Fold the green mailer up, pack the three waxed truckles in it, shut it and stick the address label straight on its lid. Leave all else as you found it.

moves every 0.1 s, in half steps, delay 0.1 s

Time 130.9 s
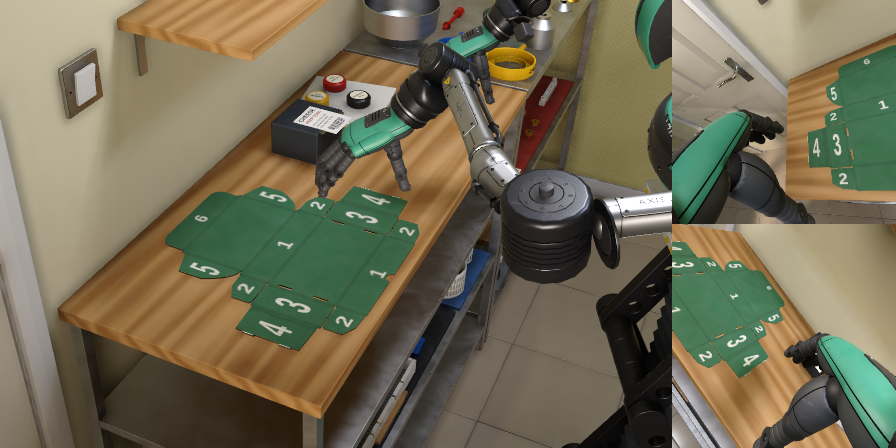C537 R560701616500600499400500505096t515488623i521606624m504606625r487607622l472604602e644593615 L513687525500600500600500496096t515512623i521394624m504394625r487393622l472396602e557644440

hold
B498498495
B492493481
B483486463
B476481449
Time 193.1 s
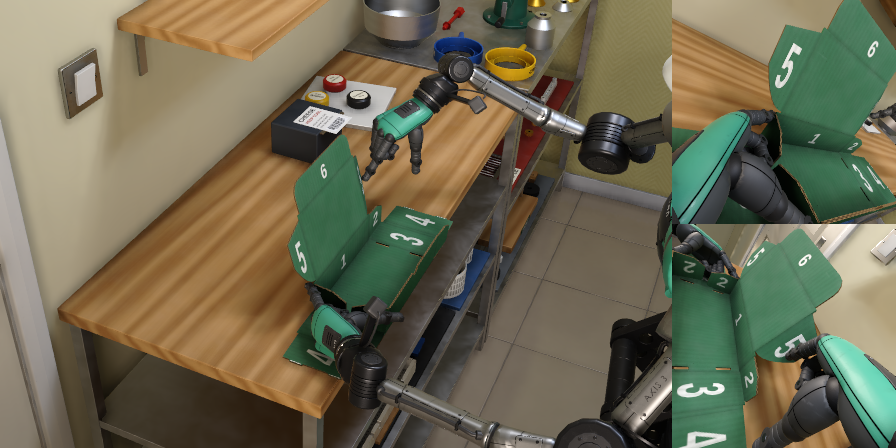C537 R530731601484598490414482452070t516488623i517603625m507544574r490540567l479539560e632722614 L510749528539533586590503457096t523534612i523373613m506456574r491460565l481462557e583727432

R510550557510510485500
R506564536510508483500i500503499
R499576511508506483500
R491564482505504488500
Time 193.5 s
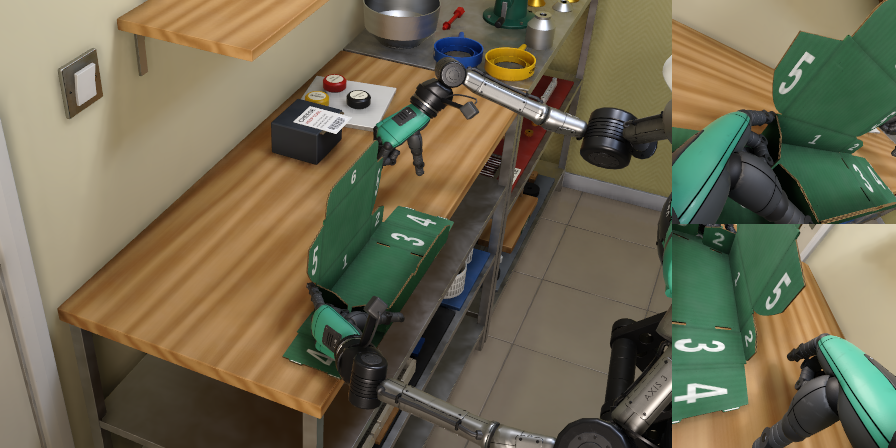C537 R533743611495600497410495456071t515488623i515604624m507544574r490540567l479539560e633721616 L510749528540533586590503457096t523533612i523375614m506456574r491460565l481462557e583727432

R486544465504504493500i500501500
R479526448
R477516440
R496508455
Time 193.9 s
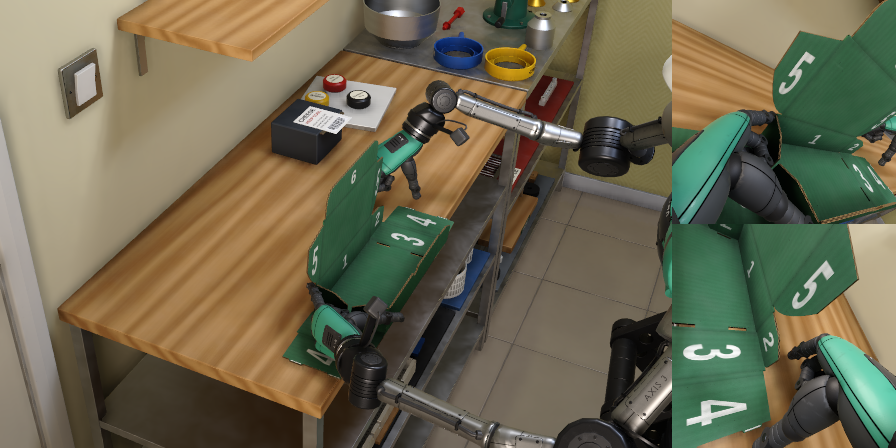C537 R530751603500600500409500458072t515488623i515606624m507544574r490540567l479539560e631723612 L510749528540533586590503457096t523533612i523375614m506456574r491460565l481462557e583727432

R521504477
R539504485
R547504476
R540504459
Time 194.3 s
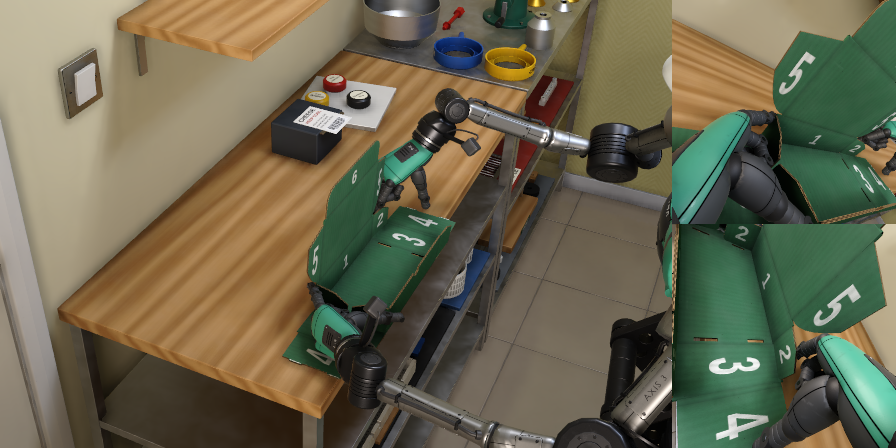C537 R536751596499600500409499458072t515488623i515606623m507544574r490540567l479539560e635726611 L511749528540533586590503457096t523534612i523375614m506456574r491460565l481462557e583727432

R526504445 Li500510506
R501504437i501499501
R480504437
R463504444i505503500
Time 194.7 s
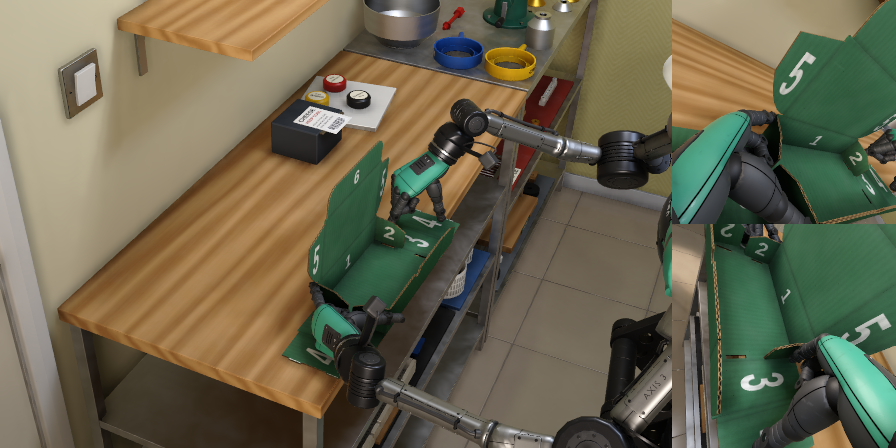C537 R540751586499600501409500459068t515488623i511598625m507544574r490540567l479539560e640730610 L511749528541533585590503456096t522535611i523377616m506456574r491460565l481462557e583727432

R455504459i505507498
R468502482i503507498
R485502498i502506498
hold
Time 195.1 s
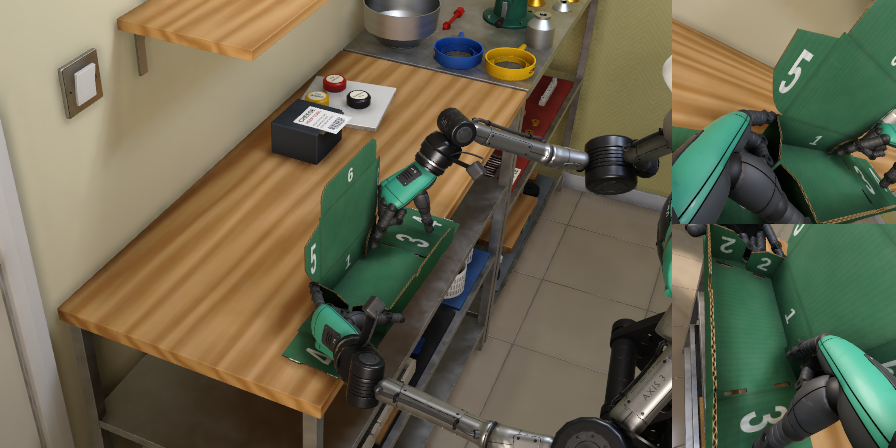C537 R535751578500600500409500458072t515488623i517606624m507544574r490540567l479539560e633730606 L511749528541533585590503456096t523535611i523377615m506456574r491460565l481462557e583727432

Ri500502499
Ri499502499
Ri498502499
hold
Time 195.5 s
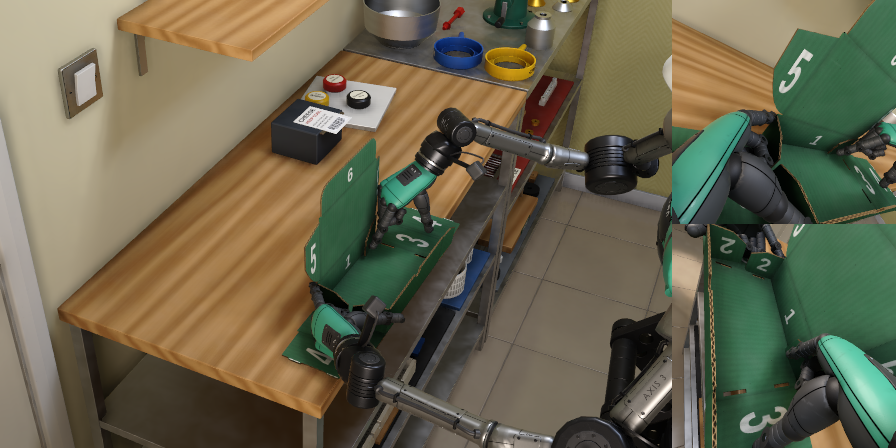C537 R534751578499600500409499458072t515488623i518606624m507544574r490540567l479539560e633730606 L511749528541533585590503456096t522534611i523377615m506456574r491460565l481462557e583727432

Ri498503499
R497504503i498502499
R510504512i498502499l500501500
R526504524i498501499
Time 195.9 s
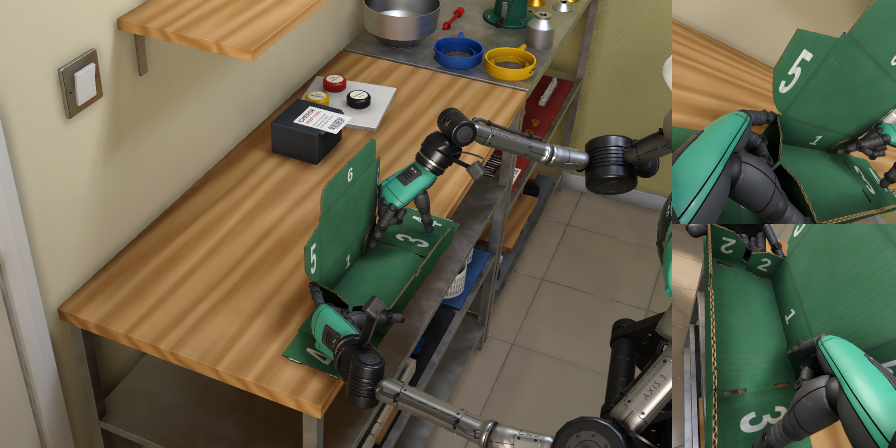C537 R535751578499600500409499458072t515488623i516607623m507544574r490540567l479539560e633730606 L511749528541533585590503456096t523534611i523377615m506456574r491460565l481462557e583727433

R530504548
R524504568i499500500
R507500577499496498500i500499500l500499500
R496498574499492498500i501498501
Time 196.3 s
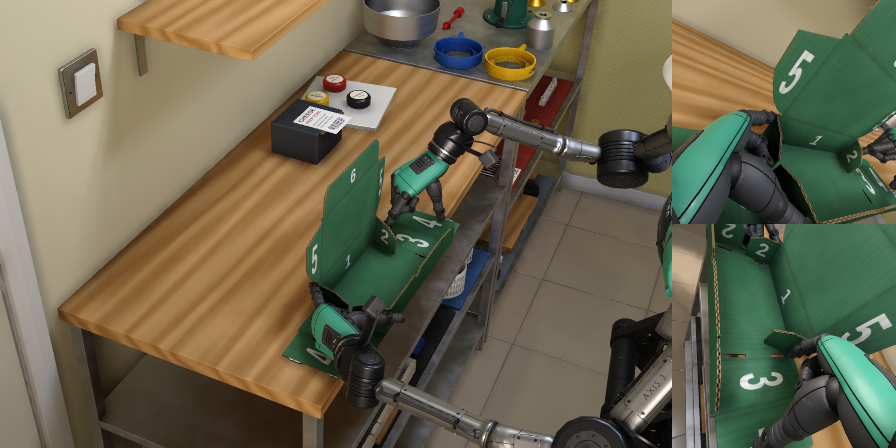C537 R541751589500600500410500457073t515488623i514608623m507544574r490540567l479540560e640729611 L511749528541533585590503456096t523535611i523377615m506456574r491460565l481462557e583727432

R498494567500488500500
R508494558500484500500
R530498533499482498500
R554500506499478498500e543504511
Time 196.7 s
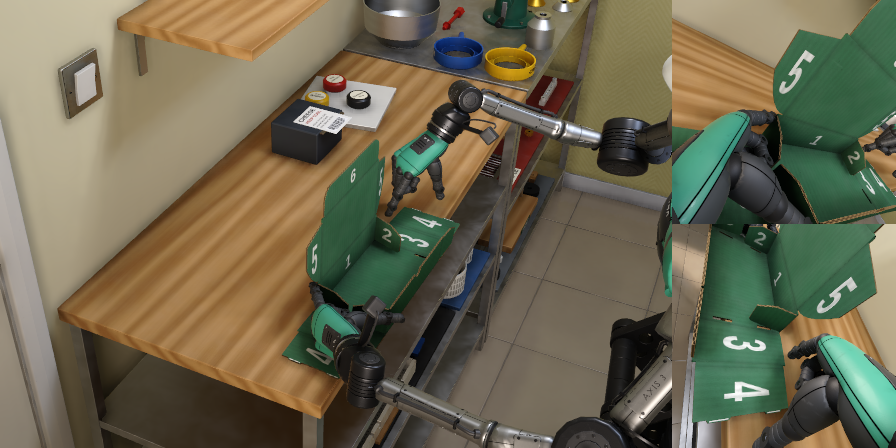C537 R544749603499600500414499449072t515488623i515606623m507544574r490540567l478539560e642726616 L511749528541533585590503456096t522534611i523377615m506456574r491460565l481462557e583727432

R582504481502472499500
R599506470502468499500
R594506465499470498500
R574506467499474496500
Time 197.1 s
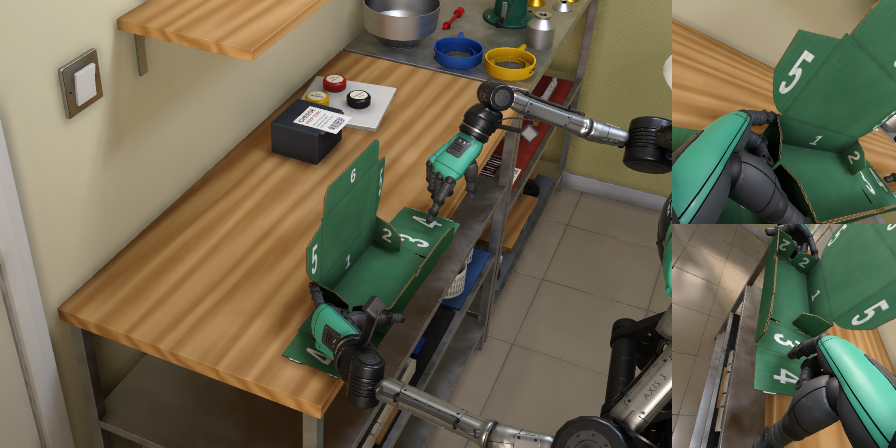C537 R563749598499600501427500432072t515488623i515606623m507544574r490540567l478539560e655726619 L511749528541533585590503456096t523534611i523377615m506456574r491460565l481462557e583727433

R538508460499482496500
R503510451499490498500
R479510450
R470508459499498498500
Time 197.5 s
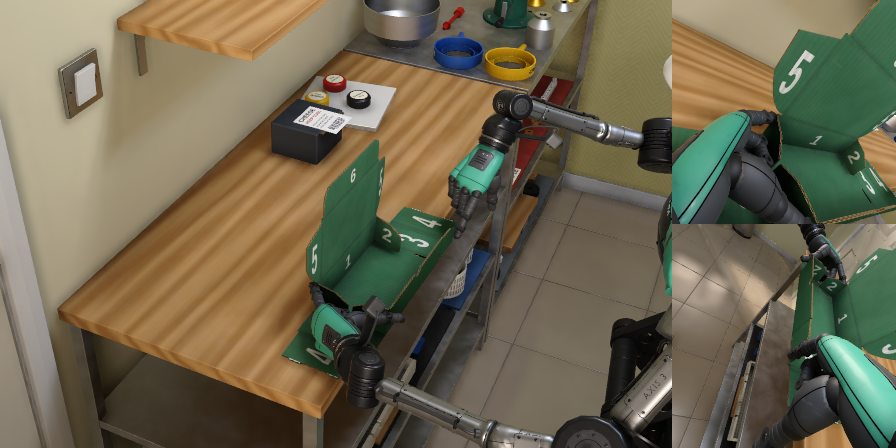C537 R570750589499600501435500424072t515488623i515606623m507544574r490540567l478539560e662727619 L511749528541533585590503456096t523535611i523377615m506456574r491460565l481462557e583727433

R464506490
R460504520
R449504527
R439504519
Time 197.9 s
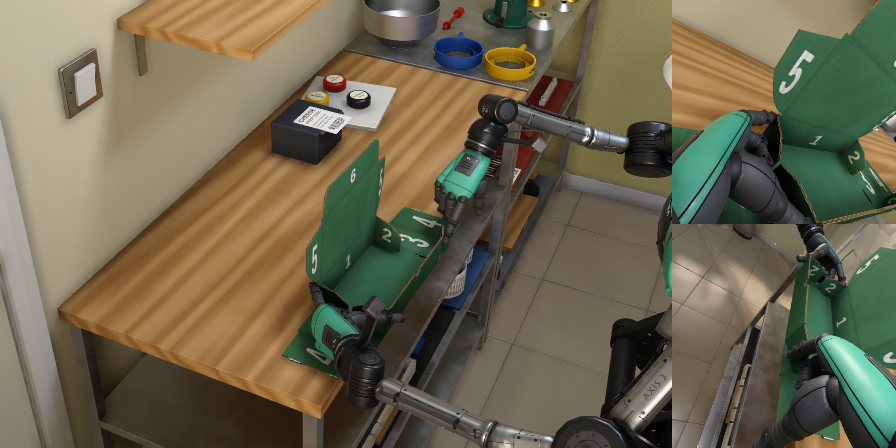C537 R563751588500600500436500423072t515488623i516606624m507544574r490540567l478539560e655728617 L511749528541533585590503456096t523534611i523377615m506456574r491460565l481462557e583727433

R434502500
R436502481
R450502462i499501500
R465502450
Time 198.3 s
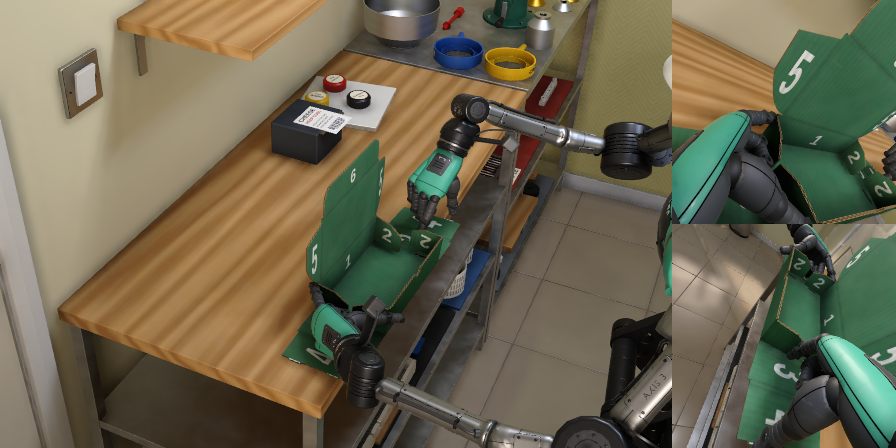C537 R550751586500600500436500423071t515488623i516605624m507544574r490540567l478539560e643727614 L511749528541533585590503456096t523534611i523377615m506456574r491460565l481462557e583727433

R483502449i499501499
R495502454i499502499
R500504471
Ri500505498
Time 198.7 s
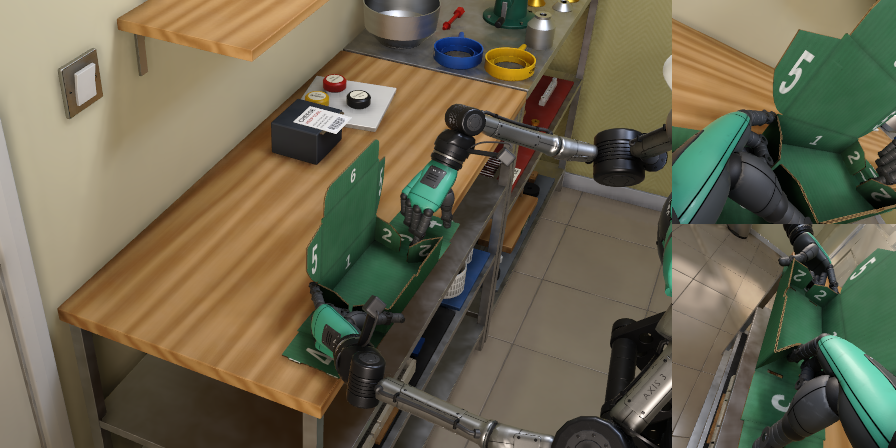C537 R547751575500600501436500423070t515488623i514602625m507544574r490540567l478539560e638728610 L511749528541533585590503456096t523534611i523377615m506456574r491460565l481462557e583727433

Ri501505498
Ri501506498
hold
Ri501506498
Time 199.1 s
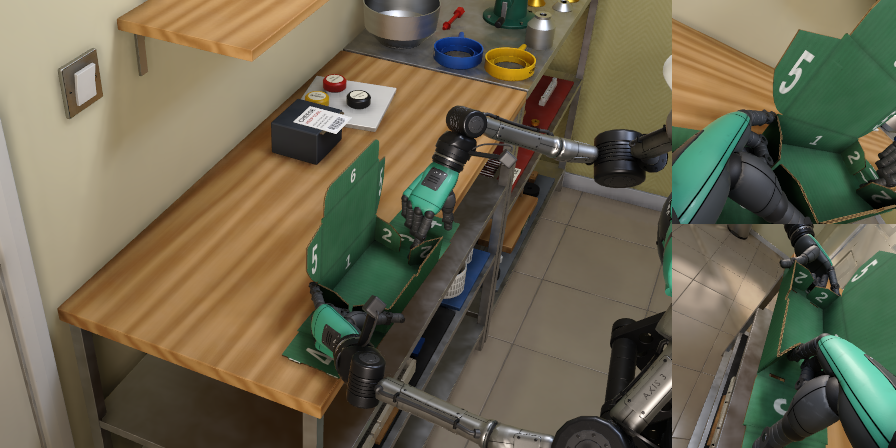C537 R548751575500600500436500423071t515488623i515605624m507544574r490540567l478539560e638729610 L511749528541533585590503456096t522534611i523377615m506456574r491460565l481462557e583727433

hold
hold
R494504502
R490506503i501500500
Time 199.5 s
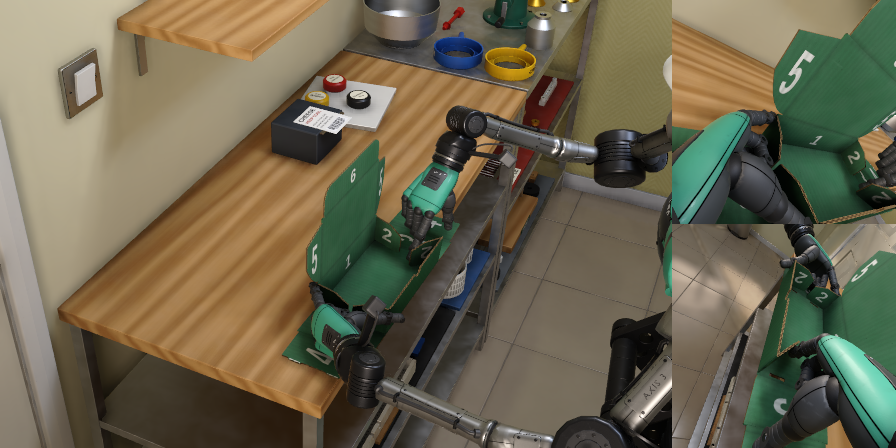C537 R548751575500600500436500423073t515488623i515608623m507544574r490540567l478539560e638729610 L511749528541533585590503456096t522534611i523377615m506456574r491460565l481462557e583727433

hold
Ri500499501
Ri500499501
Ri500498501
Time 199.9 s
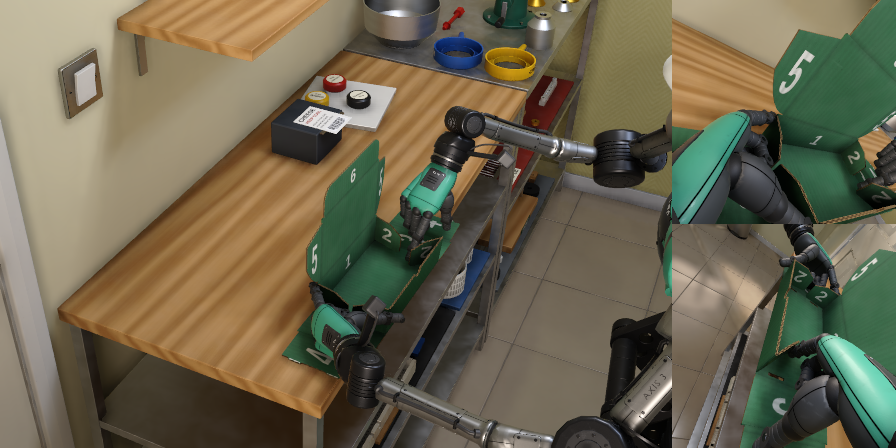C537 R547751575500600500436500423073t515488623i515608623m507544574r490540567l478539560e638729610 L511749528541533585590503456096t523534611i523377615m506456574r491460565l481462557e583727433

hold
Rt500502500i500497501
R492502517t500507501i500492502
R490502538t500512501i500489502
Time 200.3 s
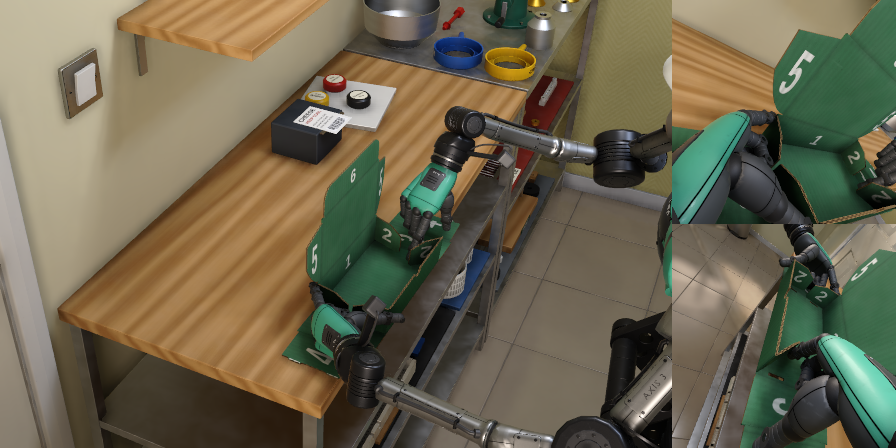C537 R547751576500600500436500423069t515490623i515604624m507544574r490540567l478539560e638729610 L511749528541533585590503456096t523534611i523377615m506456574r491460565l481462557e583727433

R504504557t500515501i500487501
R522504562t500513500i500488500
R531502549501500502500t500512500i500490500
R529502529504498505500t500507500i500489500
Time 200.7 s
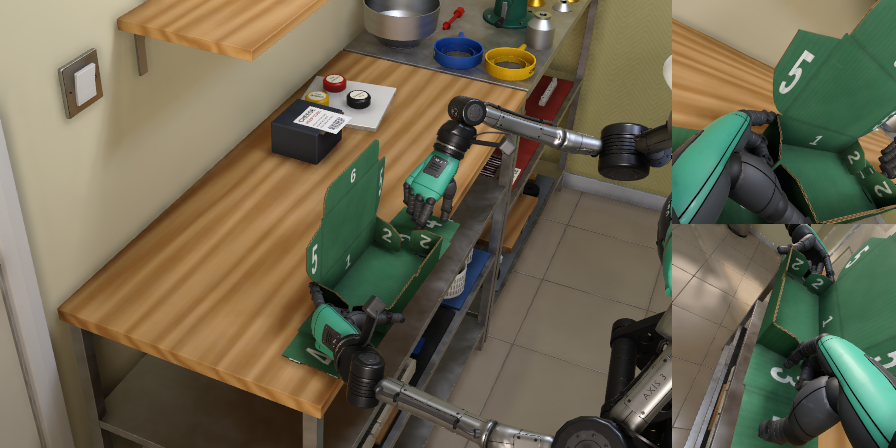C537 R550751587499600500436500423045t515506624i515588626m507544574r490540567l478539560e641727614 L511749528541533585590503456096t523534611i523377615m506456574r491460565l481462557e583727433

R527504513513494515500t500506500i500496500
R525504507521490529500t500504500i500496500
R531506506529486544500i500497500e591506512
R538508508536482552500t499500500i500498500e613500509
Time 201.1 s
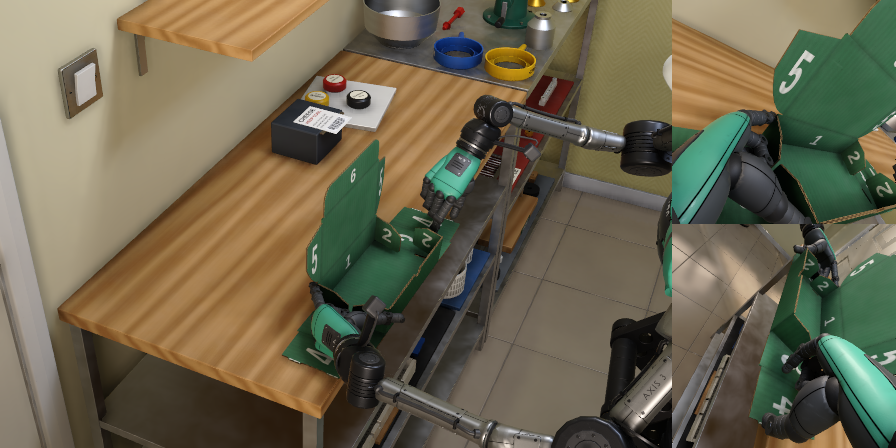C537 R557751590482598512440498420034t515513624i515581626m507544574r490540567l478539560e653727617 L511749528541533585590503456096t523534611i523377615m506456574r491460565l481462557e583727433

R540508509541482557500t500510499i500488499m500500498r500501498l501501499e627488507
R540508509542482559500t500501500i500498500m499500500r500500499l501500500e629474501
R536510509538482554500i500501500m500500501e615470494
R529516508532484545500r500500501e592470488
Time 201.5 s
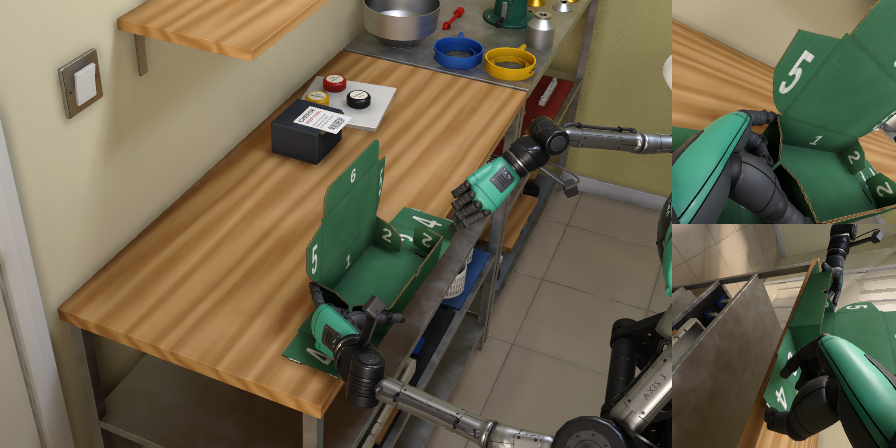C537 R565751593441574533452501412026t515518624i515574625m506544573r490540566l479539559e679725618 L511749528541533585590503456096t522534611i523377615m506456574r491460565l481462557e583727433

R517532508524488533500
R506548507516494520500
R498554507507498509500
R493550504
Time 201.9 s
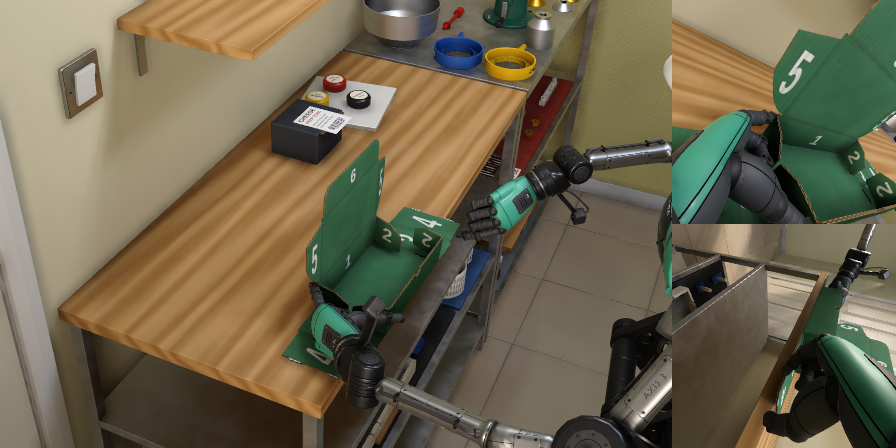C537 R568758594424553539458505410031t515515624i515578626m507544574r490540566l479539560e694721616 L511749528541533585590503456096t523534611i523377615m506456574r491460565l481462557e583727433

R493532504
R494514502
hold
hold
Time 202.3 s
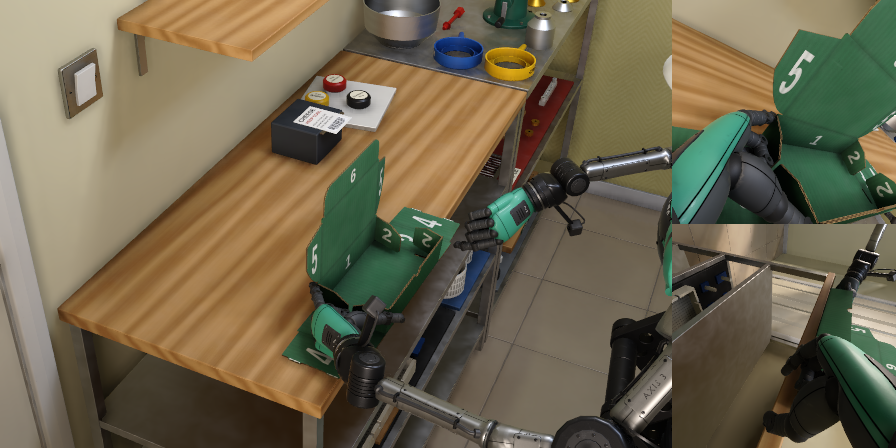C537 R568763595424553538458505410031t515515624i515578626m507544574r490540566l479539560e693722615 L511749528541533585590503456096t523534611i523377615m506456574r491460565l481462557e583727433

R479502508500504500500
R465498516500506500500
R468488518498506499500
R477474515496506499500
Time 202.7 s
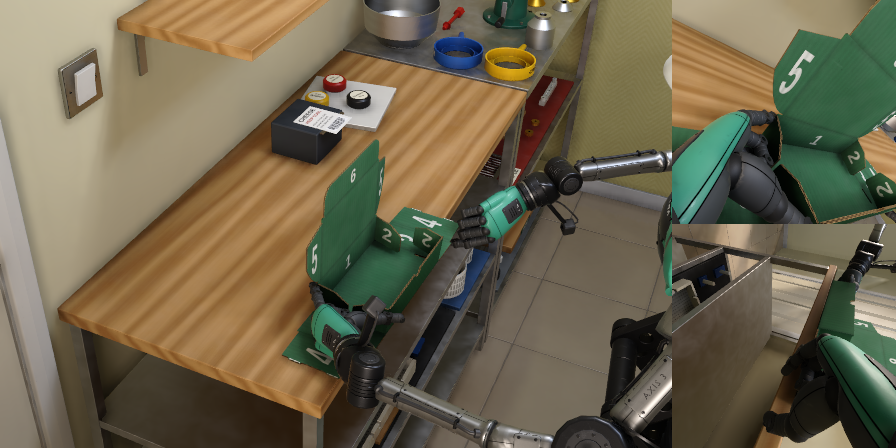C537 R564762597425553541455505411031t515515624i515578626m507544574r490540566l479539560e691724614 L511749528541533585590503456096t523534611i523377615m506456574r491460565l481462557e583727433

R487458512486504502500e498490513
R492448509476500505500e502470529
R491448505471500506500e501462533
R487450498467500507500i499500500e496464530
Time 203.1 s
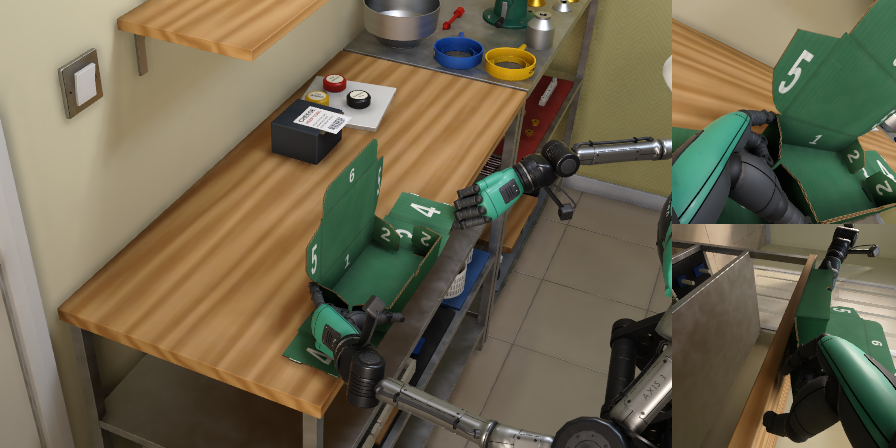C537 R562753598425556535453493412031t515515624i516578626m507544574r490540566l479539560e690722617 L511749528541533585590503456096t523534612i523376615m506456574r491460565l481462557e583727433

R484458488465498508500m499499500e493468527
R481464483463496508500i498501500e487470527
R480472481462496505500i498502499
R479480479462494498500
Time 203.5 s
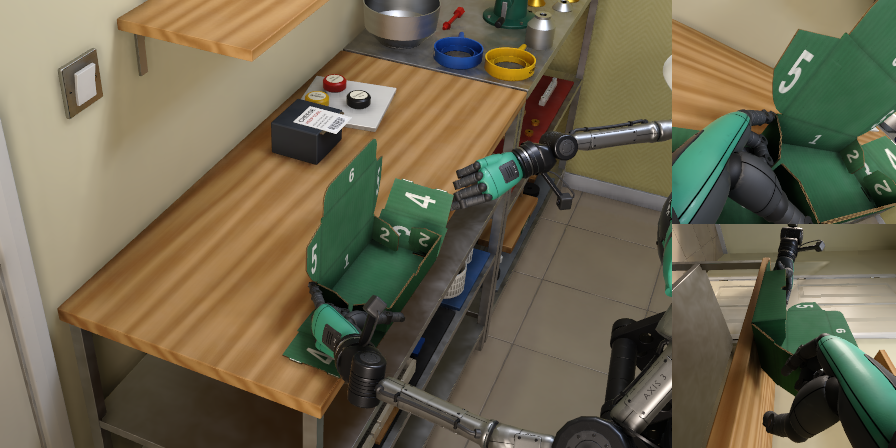C537 R560744595421558519456467416030t515515624i515577626m506543575r490540566l479539560e688715623 L511749529541533585590503456096t523534611i523376615m506456574r491460565l481462557e583727433

R477486477462492496500
R477490477460490497500
R479494477460486497500m501500500
R478496475462484496500i501501501
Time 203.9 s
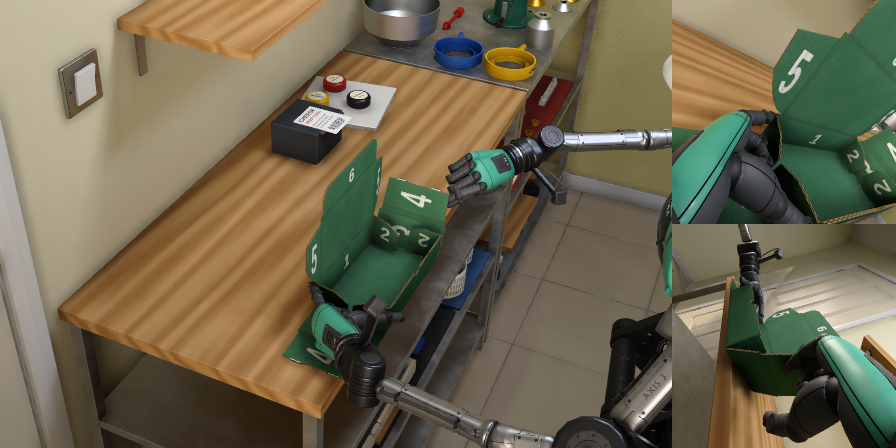C537 R556741589421562496461445426031t515515624i514578625m506543575r490540566l479539560e684721620 L511749529541533585590503456096t523534611i523376615m506456574r491460565l481462557e583727432

R476498476461482494500
R474500476460478491500
R473502477461474488500
R473504479462474490500
